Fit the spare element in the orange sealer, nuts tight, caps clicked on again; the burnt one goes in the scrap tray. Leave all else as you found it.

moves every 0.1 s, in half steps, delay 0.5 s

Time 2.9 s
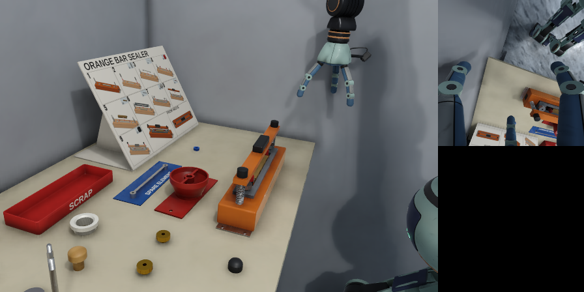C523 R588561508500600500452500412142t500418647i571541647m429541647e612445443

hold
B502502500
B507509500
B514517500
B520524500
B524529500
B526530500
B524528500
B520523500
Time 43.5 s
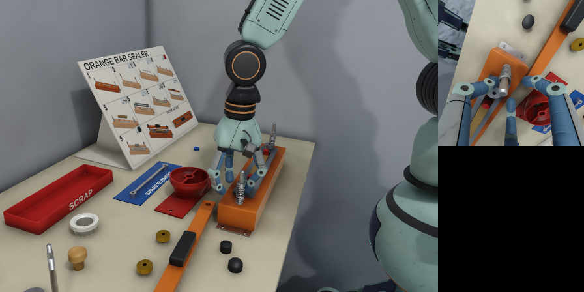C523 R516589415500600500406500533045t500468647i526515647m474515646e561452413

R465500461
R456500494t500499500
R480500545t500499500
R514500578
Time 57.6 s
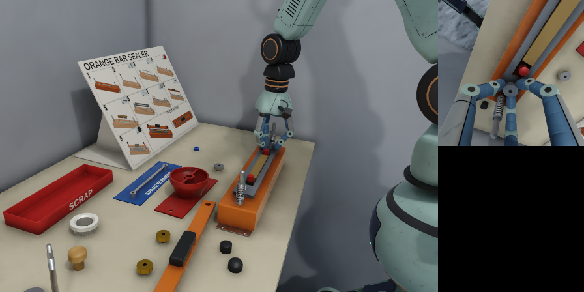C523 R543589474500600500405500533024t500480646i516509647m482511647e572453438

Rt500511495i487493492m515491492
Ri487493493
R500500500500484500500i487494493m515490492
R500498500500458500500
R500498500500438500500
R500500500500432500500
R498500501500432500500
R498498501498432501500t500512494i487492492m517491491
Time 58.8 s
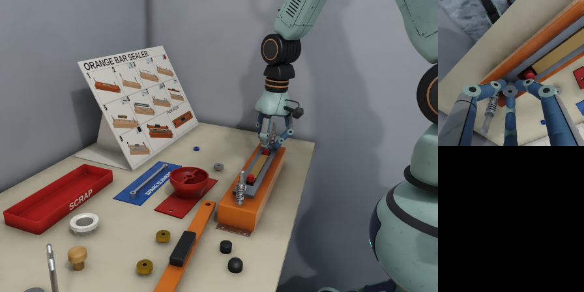C523 R543589474500600501400500492020t500482646i514509646m483509647e572453438

R498498501500494500500
hold
hold
Rt500508496i491495495m510494495
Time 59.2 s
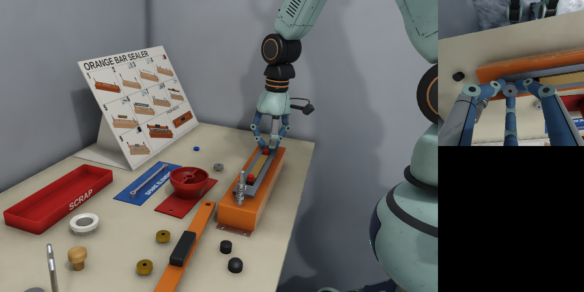C523 R543589474500600500417500444020t500481646i514508646m483509646e572453438

Rt500499500i499500500m500499500
Rt500498500i502501500m498501500
Rt500496500i503502500m497502500
Rt500491500i510506500m492505500
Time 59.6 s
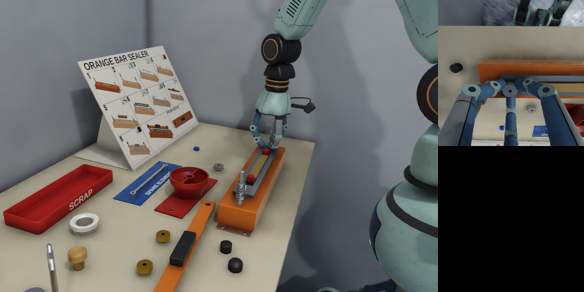C523 R543589474500600500425501434020t500481646i514507646m484509646e572453438

Rt500490500i511507500
Rt500494500i507505500
Rt500499500
hold
hold
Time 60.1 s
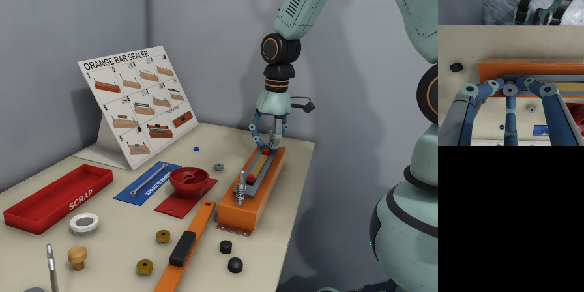C523 R543589474500600500424500435027t500477646i517509646m481511646e572453438

R500500500500522500500
R500500500500558500500
R500500500500582500500
R500500500502590499500
R496502501503592501500i498504501
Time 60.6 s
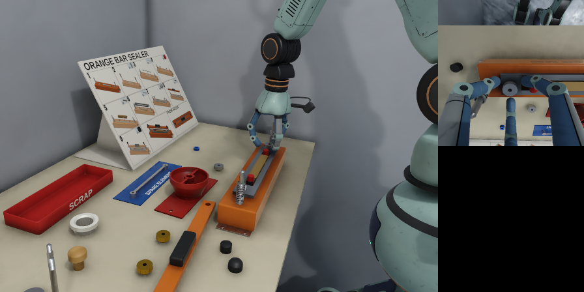C523 R543589474500600500424500435044t500470646i526514646m474515647e572453438

R494502502503594501500
R489502498501574502500i497514503
R480504486500536500500i501517504
R472502480i502510501
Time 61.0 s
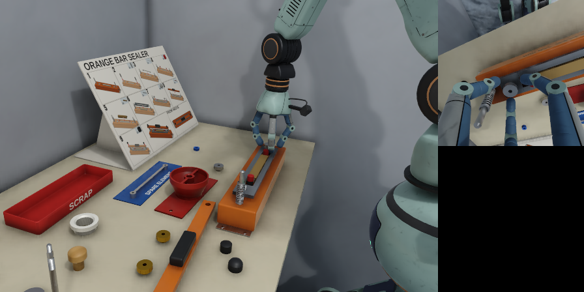C523 R544589474501600500403500475044t500470646i529508646m474515647e572453438

R458500489i500502500
R467500522i500498499
R498500568
R528500569i500498500
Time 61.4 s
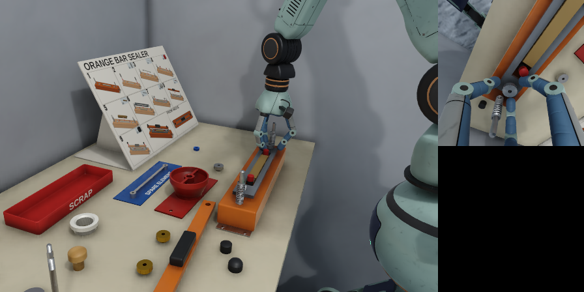C523 R542589473500600500405500531042t500470646i525513647m474515647e572453437

R538500531501498504500t500513498
R529502473t500510498
R502498440t500502500
R477498447
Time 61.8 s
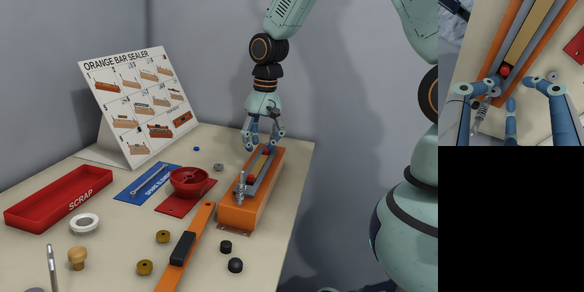C523 R536590474501600499406501534048t500465647i526516647m474515647e569455437

R458500477t500498500
R465500521t500499500
R497500569
R526500569
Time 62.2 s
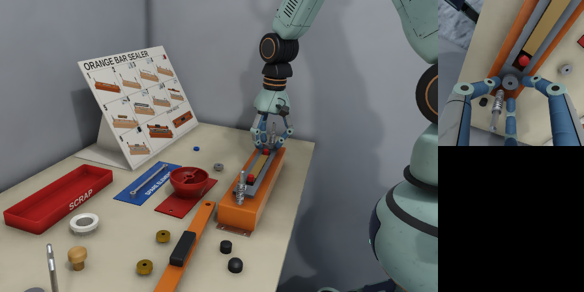C523 R542589476500600500406500533043t500471646i526515647m474515647e572454440

R540500530t500514498
R531502472t500511498
R502498440t500502500
R475498447t500499500
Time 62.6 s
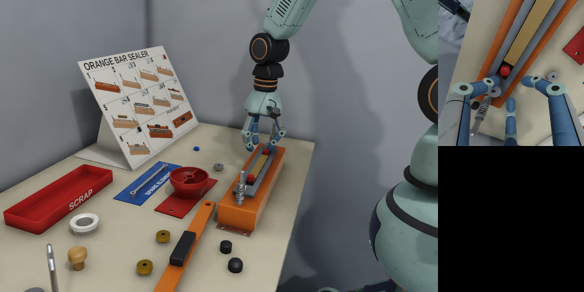C523 R536589474501600499406501533048t500464648i526515647m474515647e569454437

R457500475
R465500521
R497500569
R526500569
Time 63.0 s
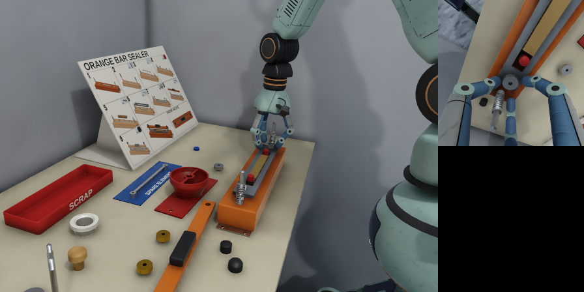C523 R542589476500600500406500533043t500472646i526515647m474515647e572454440

R541500532t500513498
R531502472t500511498
R502498440t500502499
R475498447
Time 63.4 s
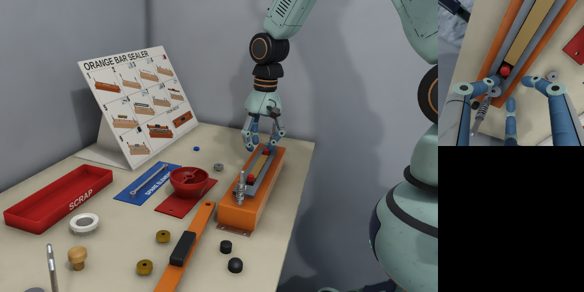C523 R536589474501600499406501533048t500465648i526515647m474515647e569454437

R457500475
R465500521
R498500568
R526500569
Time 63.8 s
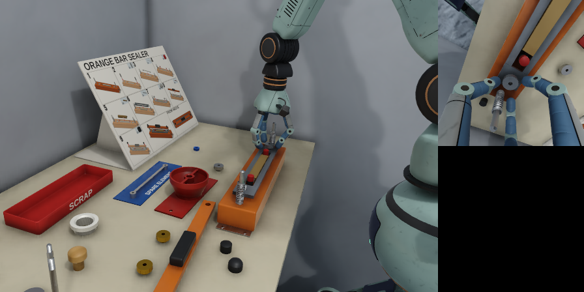C523 R542589476500600500406500533043t500471647i526515647m474515647e572454440

R539500533t500512498
R531502474t500511498
R503498442t500502500
R475498447
